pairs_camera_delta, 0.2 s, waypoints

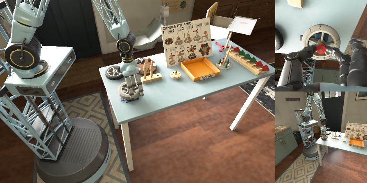R -47 -41 1029, 3 72 70, 43 62 -65, 27, tips 0 -26 175, 30 99 174, 0 24 177, -30 99 174. Base. Camera 803, -3 -71 -70

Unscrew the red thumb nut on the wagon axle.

position x=+0 y=+0 z=-1 rotation rx=-0.8 ry=-20.5 rz=-19.8 grip=-14 thumb thumb_x=+0 thumb_y=+27 thumb_z=-12 index index_x=+0 index_y=-3 index_z=+1 middle middle_x=+0 middle_y=-40 middle_z=-21 ring ring_x=+0 ring_y=-3 ring_z=+1 | base forward=+0 left=+0 turn_left=+0.0
